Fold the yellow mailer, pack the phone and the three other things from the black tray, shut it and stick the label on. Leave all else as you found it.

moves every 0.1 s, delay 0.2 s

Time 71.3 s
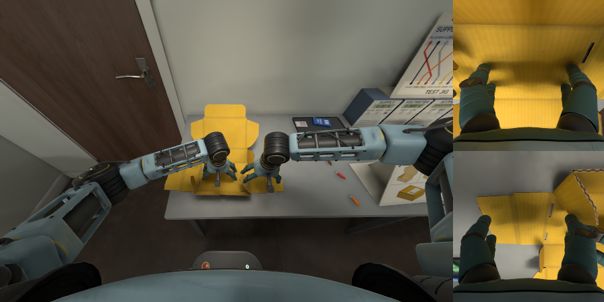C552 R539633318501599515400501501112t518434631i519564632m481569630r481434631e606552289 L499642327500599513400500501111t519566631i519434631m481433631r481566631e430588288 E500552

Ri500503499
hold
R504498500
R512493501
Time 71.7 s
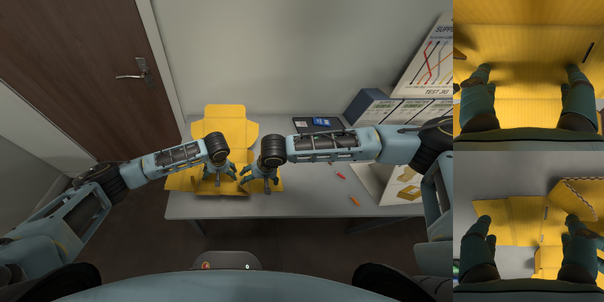C552 R538633317501599515400501501112t518434631i519566631m481567631r481434631e606552289 L499642327500599513400500501111t518566631i519434631m481433631r481566631e430588288 E500552

R519489502 Li500511503
R524486502499500500500
R525486502 Li500511504
R525486502498500500500 Lt501490503
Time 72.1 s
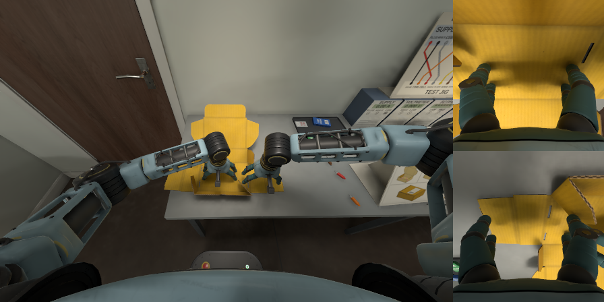C552 R542631318501599515400500501112t518434631i519567631m481567631r481434631e611550285 L499642327500599513400500501111t518566631i519434631m481433631r481566631e430588288 E500552

R520489502i500499500
R512493501
hold
hold
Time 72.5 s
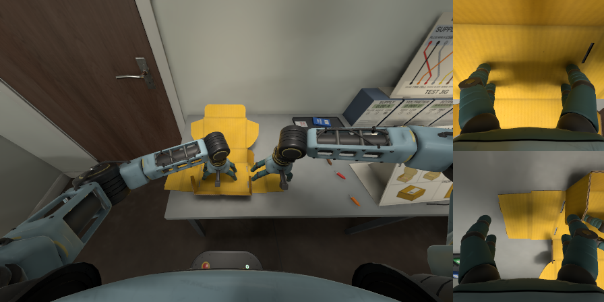C552 R550626318500599514400500501112t518434631i519566631m481567631r481434631e616549280 L499642327500599513400500501111t519566631i519433631m481433631r481566631e430588288 E500552

hold
hold
hold
Li500512504
R500501500
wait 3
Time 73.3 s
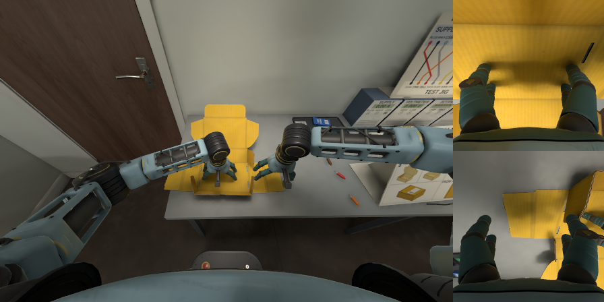C552 R551626318501599513400500501112t518434631i519566631m481567631r481434631e616549280 L499642327500599513400500501111t519566631i519433631m481433631r481566631e430588288 E500552

R500499501
R500495501e499493501 L499506499e499498498
R500488500e499486501 L499498499e499491498
R499480500e499478501 L499488499e499482498
R499471499e500473500 L499477499i500511504e499475499
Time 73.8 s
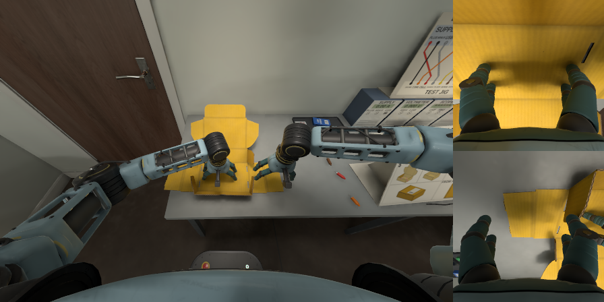C552 R551626318501599513400500501112t518434631i519566631m481567631r481434631e616549279 L499643326500599513400500501108t519562632i519437632m481433631r481566631e430589287 E500552

R499466498e500470500 L499468498t500501500i500503501e498471500
R500466498e500470500 L499467498t499507498i500493498e499471501
R500471499e500473500 L499470498t499508497i500490497e500473500
R500474499e499474501 L499473499i500491497e500473500
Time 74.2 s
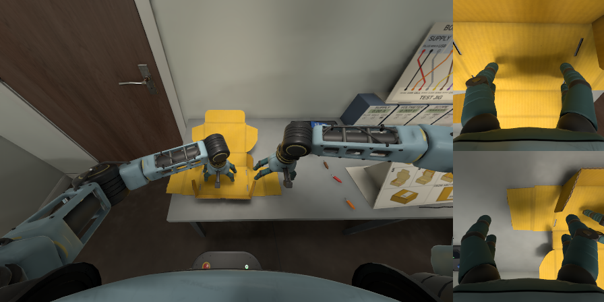C552 R551624318501599513400500501112t518434631i519566631m481567631r481434631e616548279 L499642326500599514400500501104t519562633i519441634m481433631r481566631e429589287 E500552

R499475499e499474501 L499474500t500503499e501473500
R499474499e499473501 L499474499e501473500
R499476499e498474502 L500477499e501474499
R499483499e498480502 L500483499e501479499
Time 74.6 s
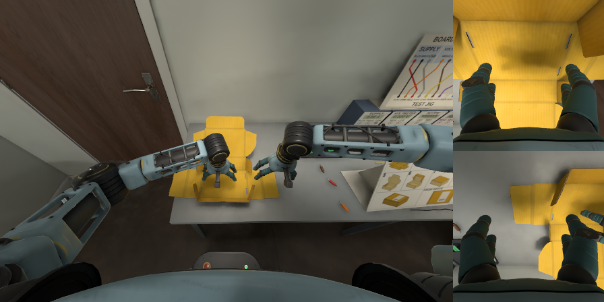C552 R551624318500599513400500501112t518434631i519566631m481567631r481434631e616548279 L499643326500599514400500501111t518566631i519434632m481433631r481566631e429589287 E500552

hold
hold
hold
hold
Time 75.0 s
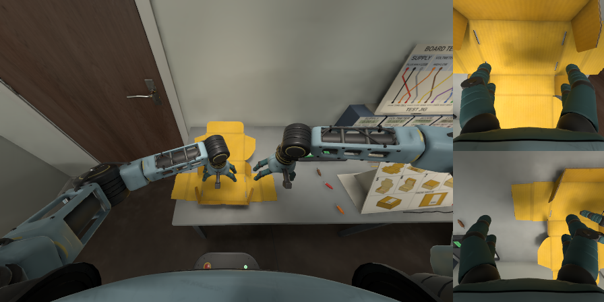C552 R551626318501599513400500501112t518434631i519566631m481567631r481434631e616548279 L499644326500599514400500501111t519566631i519434631m481433631r481566631e429589287 E500552

hold
hold
hold
hold
L499500499
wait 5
R484507490503484495500t500504500i500495500m500494500r500505500 L477498494502500500500t500496500i500505500m500505500r500495500
R469515481506469489500t500512500i500487500m500487500r500512500 L455497490503500500500t500488500i500512500m500513500r500488500
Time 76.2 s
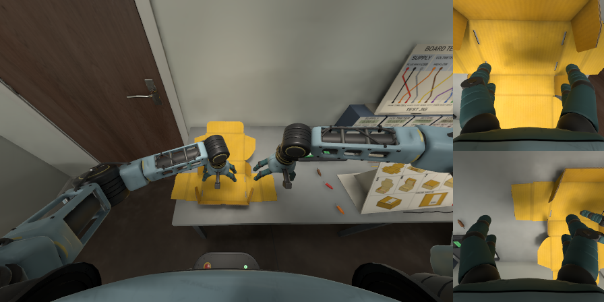C552 R551626318501599513400500501112t518434631i519566631m481567631r481434631e616548279 L499644326500599514400500501111t519566631i519434631m481433631r481566631e429589286 E500552

R456521473509457485500t500512500m500487500r500512500 L436496486503500500500
R451522471510454484500t500511500i500488500m500488500r500511500e450503538 L430496485503500500500t500489500i500510500m500512500r500489500
R452523470509453484500t500511500i500489500m500488500r500511500 L430497484503500500500t500490499i500510499m500511499r500489499
R454523470509454484500t500512495i500488495m500488495r500511498 L432498482504500500500t500491500i500510500m500505500r500490500
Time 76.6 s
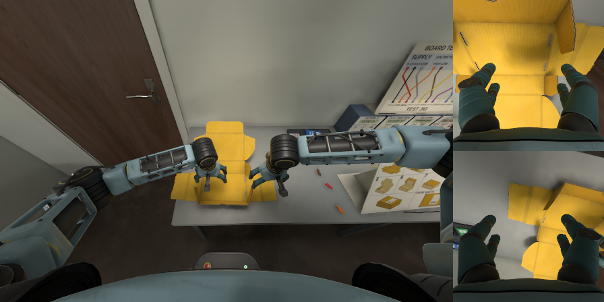C552 R541631312507597521406513468093t518446631i519555631m481555631r481445631e605549289 L484643323500599517400500501094t519555632i519444632m481445631r481556631e413587279 E500552

R455523470509454485500t500511491i500488491m500488490r500511494 L437505476507500500500t500496500i500503500m500505500r500496500
R455523470509454485500t500516483i500485484m500483483r500512487 L443513468511500500500t500497500i500504500m500504500r500496500
R454523470509453485500t500514484i500485484m500485484r500516482 L454525459517500501500t500497500i500503500m500506500r500496500
R456525473509455485500t500512488i500488487m500488488r500514485 L466534453522500501500t500492500i500512500m500513500r500488500
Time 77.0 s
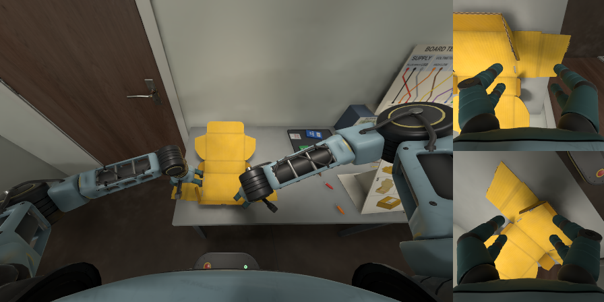C552 R524640302509592538447537424060t519462623i519538624m481538623r481459627e583553299 L460645315501597525400501501077t519546631i519453632m481453631r481547631e394580263 E500552

R464534486507462488500t500507493i500491491m500492492r500510489 L482544451527500500500t500498500i500502500m500504500r500497500
R474541499505472491500t500503498i500497497m500497497r500504496 L495546453529501499500t500502500m500498500r500502500
R487533506503484495500t500502498i500498497m500498497r500502497 L503534466522501499500r500505500
R496518505i500498499r500502498 L505517481
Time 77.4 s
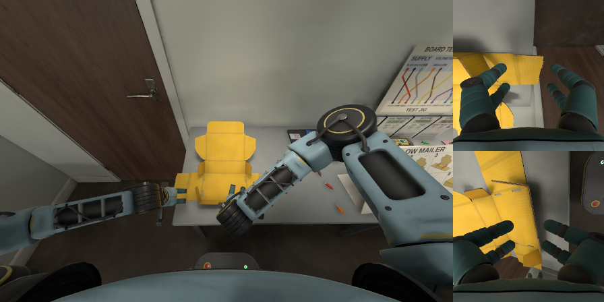C552 R511651297503587549493549413035t519475610i519526611m481526611r481473612e564559301 L451658301500586552400500500067t519542631i519458632m481460631r481541631e388579247 E500552

Rm500498499r500502499
R501501500t500504498i500493497m500494497r500507497
Rt500501500i500500499m500499500r500501499
Rt500499500i500501500m500501500
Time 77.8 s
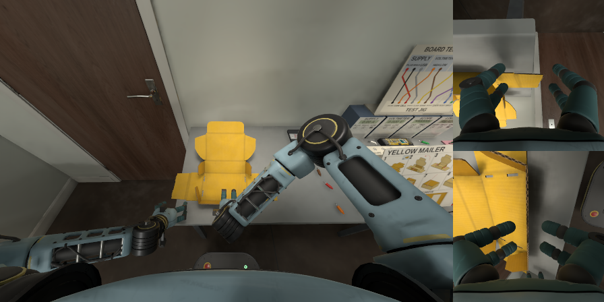C552 R509655298501586550499550414032t519476609i519524610m481524609r481475610e561561300 L452662297501580560400500501072t519545631i519456632m481456631r481544631e388582244 E500552

Rt500498501
hold
R502499499 L501499499
hold
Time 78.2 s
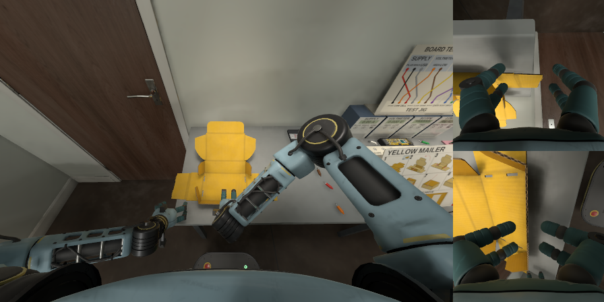C552 R509656298501587550499550413032t519476609i519524609m481524609r481476609e561561300 L452662297501580560400500501072t519545631i519456632m481456631r481544631e388582244 E500552

hold
hold
R501506503t500505500i500495500m500495500r500505500 L501501501501500500500
R501513507 L501502503502500500500
R501518511t500505500i500495500m500495500r500505500
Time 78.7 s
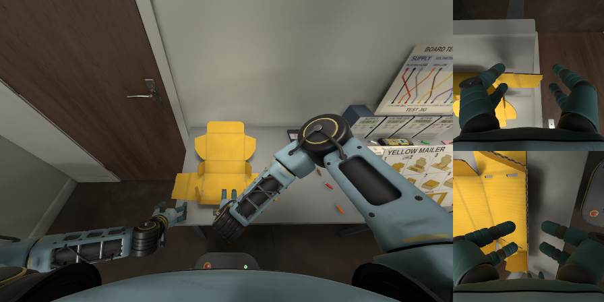C552 R509655298501587550499550413032t519476609i519524609m481524609r481476609e561561300 L452662297501580560400500501072t519545631i519456632m481456631r481544631e388582244 E500552

R501519512t500505500i500495500m500495500r500505500e508518497
R501519512499499501500t500505500i500495500m500495500r500505500e514522496
R501518511t500505500i500495500m500495500r500505500e516524495
R502513507t500505500i500495500m500495500r500505500e511517496
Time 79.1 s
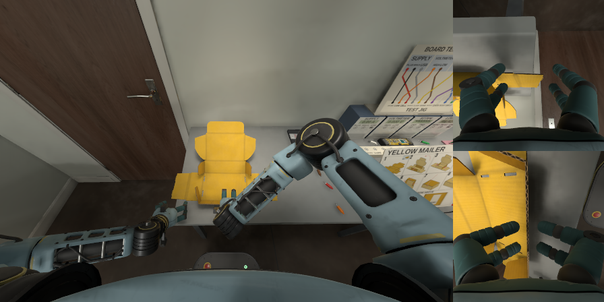C552 R509662302501587550499550413018t519483609i519517609m481517609r481483609e563567300 L452663298501579562400500501072t519545631i519456632m481456631r481544631e388582244 E500552

R501506503500500500500t500505500i500495500m500495500r500505500e505511497
Rt500505500i500495500m500495500r500505500
Rt500505500i500495500m500495500r500505500
Rt500505500i500495500m500495500r500505500
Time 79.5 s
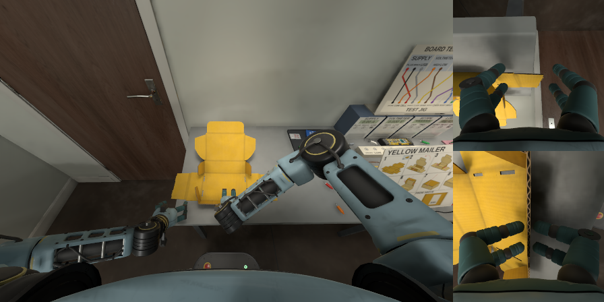C552 R509665304501587549499549413008t519489609i519512609m481512609r481488609e565571298 L452663298501579562400500501072t519545631i519456632m481456631r481544631e388582244 E500552

R501500499t500505500i500495500m500495500r500505500
Rt500499500i500499500m500497500r500505500
Rt500504497i500494496m500495496r500505496
Rt500508493i500488489m500489490r500510490
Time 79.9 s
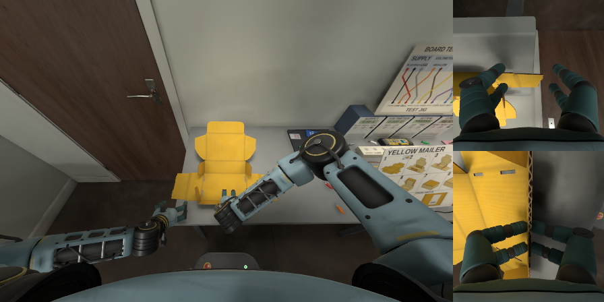C552 R509665304501587549499549413000t519493610i519508610m481508610r481492609e565571298 L452663298501579562400500501072t519545631i519456632m481456631r481544631e388582244 E500552

Rt500511490i500484485m500485485r500515485
Rm500485487r500514487
Rt500509493m500486488
Ri500486488r500513489
hold
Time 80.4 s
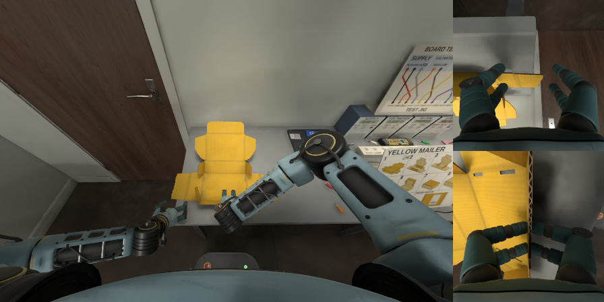C552 R509666304501587549499549413000t519494608i519507608m481507608r481494607e565571298 L452663298501579562400500501072t519545631i519456632m481456631r481544631e388582244 E500552

R501496501497500500500
R501489504490500500500
R501482508484500500500
R501478510481500501500
R501478512482500501500
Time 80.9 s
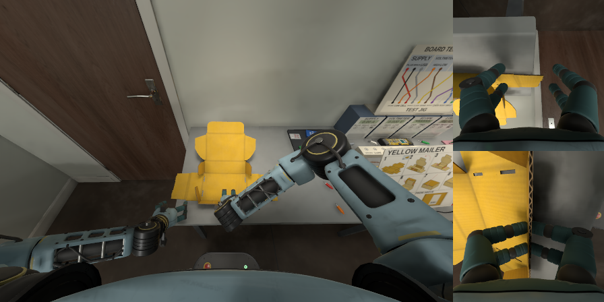C552 R509663305501591541500541409000t519494608i519507608m481507608r481494608e568568299 L452663298501579562400500501072t519545631i519456632m481456631r481544631e388582244 E500552

R501478512483500501500
R501478513483501500500
R500478514484501501500
R500482512486500501500 L501500505
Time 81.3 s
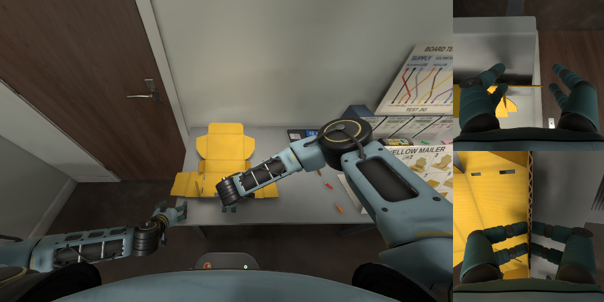C552 R509656309501598522499522402000t519494608i519507608m481507608r481494608e573561300 L452663298501579562400500501072t519545631i519456632m481456631r481544631e388582244 E500552

L501500516
R501495502 L502500525
L502499530
R501503497501500500500 L501499525
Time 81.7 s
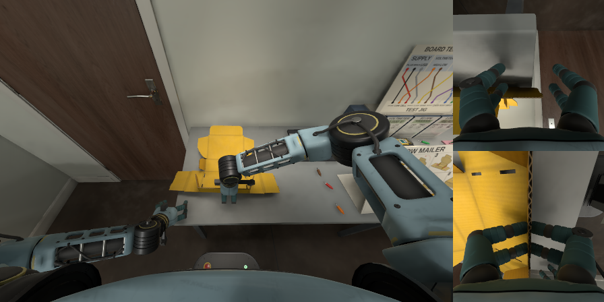C552 R509651312500600510499510400000t519494608i519507608m481507608r481494608e575559300 L452663301501579562400500501072t519545631i519456632m481456631r481544631e389583246 E500552

R500510493503500500500 L501499516
R500516489504500500500
R500519487505500500500
R501520488505500500500
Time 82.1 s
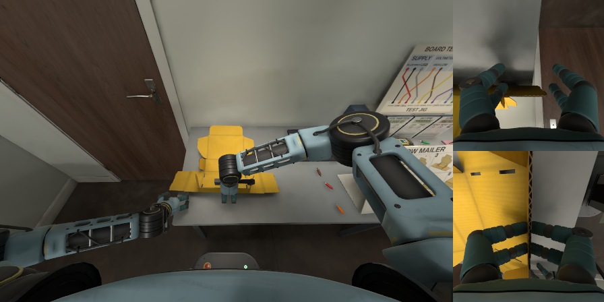C552 R509653311500599511499511401000t519494608i519507608m481507608r481494608e575560300 L452663308501579562400500501072t519545631i519456632m481456631r481544631e390584248 E500552

R501521489505500500500e492511499
R501522491505500500500t500508494i500485486e490511499 L502494502497500499500
R501523492505499499500 L505485507491500496500
R501519493 L507477512485501493500m500499500
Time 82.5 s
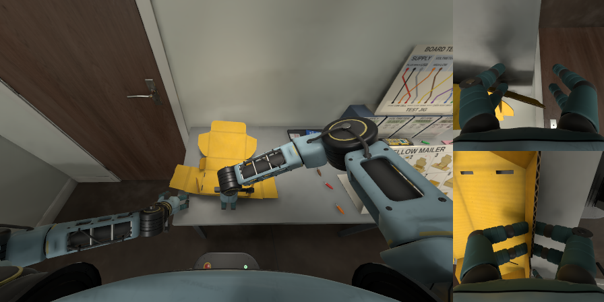C552 R509661307500598518498518402000t519495608i519508609m481506607r481493607e572564300 L452663309501579561400500501072t519545631i519456632m481456631r481544631e390584248 E500552

R502512495 L509474516482501490500e495479517
Ri500484484m500489490 L509475519480502488500
L509478521479502487500
R501502498497498500500 L510480523479503486500m500497500
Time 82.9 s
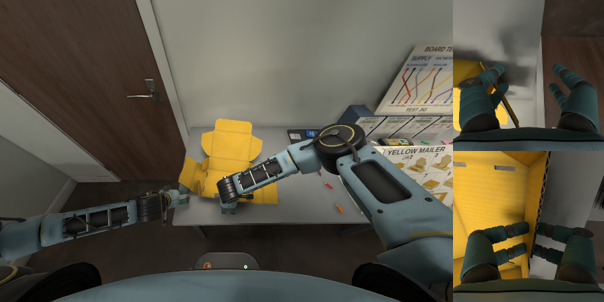C552 R509665306501598521497521402000t519495607i519508609m481505608r481491608e570566300 L455656313509589545400509502072t519545631i519456632m481457631r481544631e389578253 E500552

R500501500493498501500t500507495i500484485m500489488r500517486 L513481522480504486500
R500500502489498501500 L516482520480505485500
R501501503487499500500 L519482519481505484500
R501501503486499500500r500515488 L522485515485504486500
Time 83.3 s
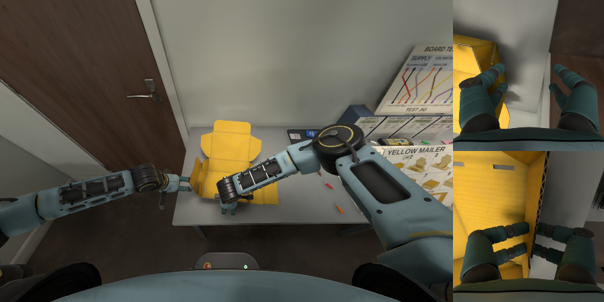C552 R509665306500599517498517401000t519495607i519508608m481505608r481492608e571566300 L457651319523594526403523502072t519545631i519456632m481455631r481544631e390575259 E500552

R501501504486499500500 L524488510491503489500i500498499m500501500
R500501503488499501500 L524494504496501493500
L524497501i500496499
L523502500500500498500
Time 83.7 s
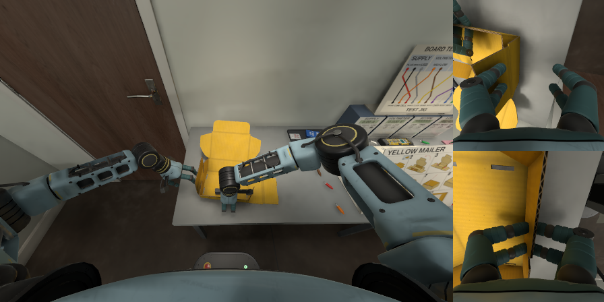C552 R509665307501600502498502400000t519495607i519508608m481505608r481492607e572567299 L465646323538592509408538501070t519545631i519458631m481454631r481544631e393577265 E500552

L522506499i500495500
R500502500499499500500 L521509499
L519513499i500493500
L516512499i500492500
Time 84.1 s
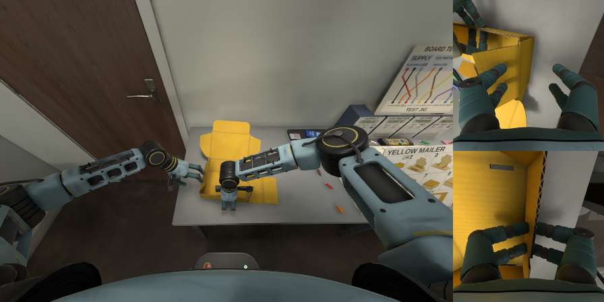C552 R509665307500600498498498400000t519495607i519508608m481505608r481492607e572567299 L472647324541591508409541502069t519545631i519459631m481455631r481544631e397579268 E500552

L509509499i500491500
hold
hold
hold
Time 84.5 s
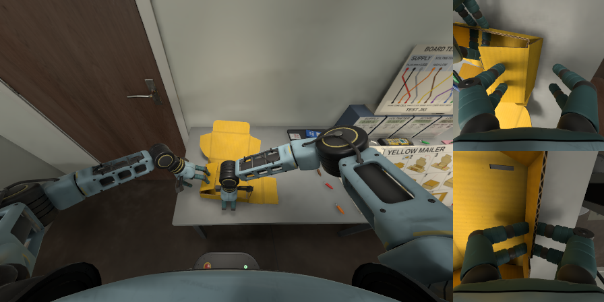C552 R509665307500600497498497400000t519495607i519508608m481505608r481492607e572568299 L477650324541591508409541502074t519545631i519454631m481455631r481544631e399582270 E500552

Rt500506497i500486488m500490491r500512491
Rt500500506i500490497m500493500r500507501 Li500498500
Rt500482521i500509518m500513519r500489520 Li500499500
R500502499t500456526i500540526m500543526r500459527
Rt500443517i500556520m500558520r500444520 Li500500501
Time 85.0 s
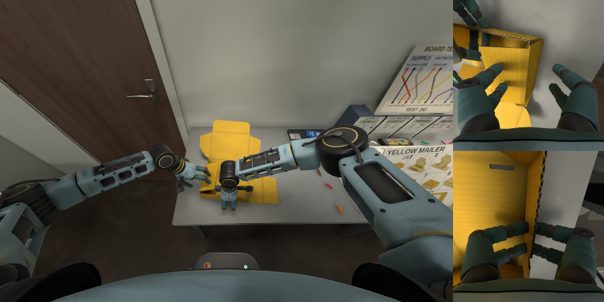C552 R509665307500600497498497400008t519487621i519511617m481509617r481488618e572567299 L477651324541591508409541501076t519545631i519452631m481455631r481544631e399582270 E500552

Ri500549508m500549508r500452507 Li500502501
Rt500477497r500472498 Li500503501
Rt500492498i500513497m500513497r500487497 Li500505500
Ri500505498 Li500505500
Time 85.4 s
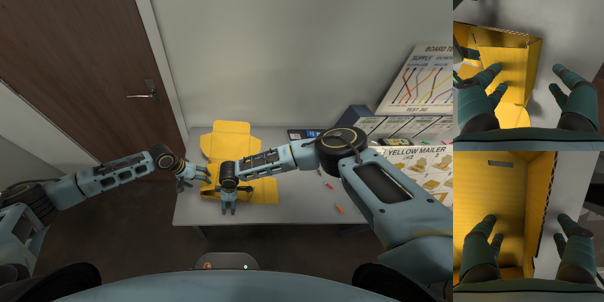C552 R509665307500600497499497400111t519436632i519563632m481562632r481437632e572568299 L477651324541591508409541501077t519545631i519451631m481455631r481544631e399582269 E500552

R501496500t500505500i500496499m500496499r500504499 Li500506500
R504477500t500512500i500489500m500489500r500511500 Li500506500
R508457500501504500500i500488500e517473503 Li500506500
R514448503501517500500t500510499i500489499m500490499r500511499e525466502 Li500506501
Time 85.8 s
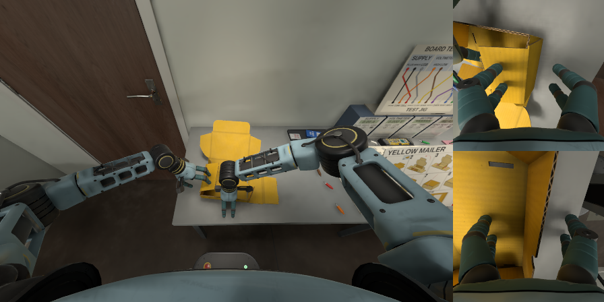C552 R510662307500600497498497400100t519442632i519559632m481558632r481441632e573567299 L477651324541591508409541501075t519545631i519453631m481455631r481544631e399582269 E500552

R519453508502533500500t500510499i500490499m500490499r500510499 Li500506501
R523466512502546501500t500511500i500489500m500490500r500511500
R524478514503552501500t500512500i500488500m500489500r500512500
R524486515503554501500t500512500i500487500m500488500r500512500e526493493 Li500505500
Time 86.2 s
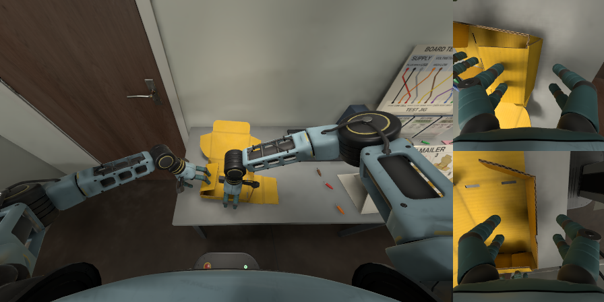C552 R515647310498600500462499408075t519455631i519546631m481547631r481453631e582557299 L477651324541591508409541501073t519545631i519455631m481455631r481544631e399582269 E500552

R524490515503555501500t500511500i500488500m500489500r500512500e522495493
R524491516503555501500t500505500i500495500m500490500r500505500e520496493 Li500505500
R524491516503555501500t500504500i500495500m500495500r500505500e519495493
R526493520503555501500e517498493
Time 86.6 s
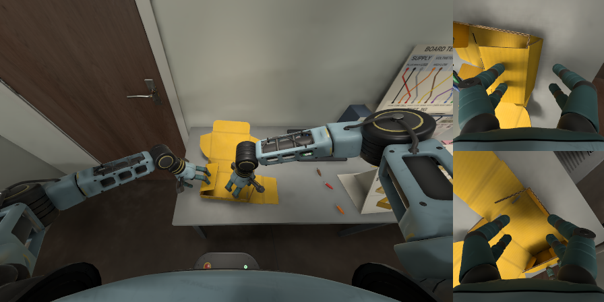C552 R522644315498600504418501443053t519466631i519535631m481536631r481464631e590555297 L477651324541591508409541501072t519545631i519456631m481455631r481544631e399582269 E500552

R529495526504552501500t500507499i500490499m500492499r500510499e516499493
R532502537503540501500t500502500i500497500m500496500r500503500e513502494
R533508543502525501500t500499500i500501500m500499500r500501500
R525509534501512500500
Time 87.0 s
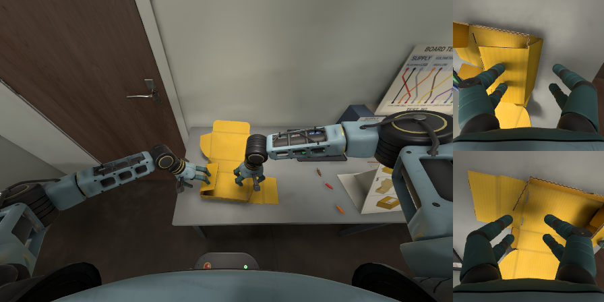C552 R533642326501600508400500503043t519470631i519529631m481530631r481470631e596554294 L477650324541591508409541501072t519545631i519456631m481455631r481544631e399581269 E500552

R513505519r500498500 Li500503501
R504501505i500501500m500502500
hold
Rm500501500
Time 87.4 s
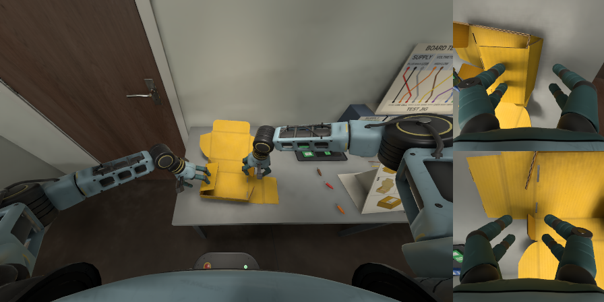C552 R538644333501600509401500510048t519468631i519532631m481532631r481468631e597555294 L477650323541591508409541501072t519545631i519456631m481455631r481544631e399581269 E500552

hold
Li500503500
Li500502500
R499500499
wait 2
